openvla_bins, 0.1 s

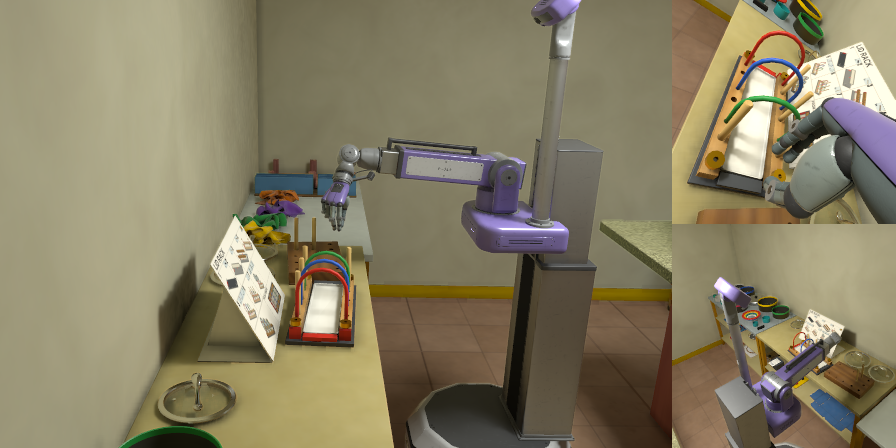R 10 3 2049, -2 96 29, -36 26 -89, 24, tips 15 28 122, 24 68 123, 7 67 122, -9 32 78, -18 32 70. Base. Camera 1659, 2 -96 -29

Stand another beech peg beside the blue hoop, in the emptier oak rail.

120 122 149 129 136 132 66 128 128 128 128 128 128 128 128 128 128 128 128 128 128 128 128 128 128
